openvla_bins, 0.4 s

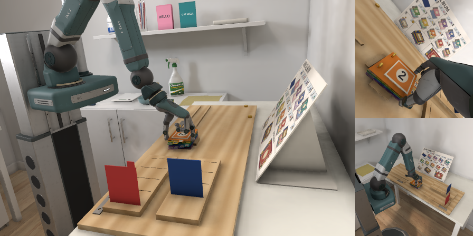R 8 66 952, 6 97 24, 95 2 -31, 53, tips 16 0 124, 15 93 125, 6 44 72. Base. Camera 414, -9 -95 -31

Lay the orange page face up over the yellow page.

128 128 128 128 128 128 147 128 125 128 128 131 128 128 128 128 128 128 128
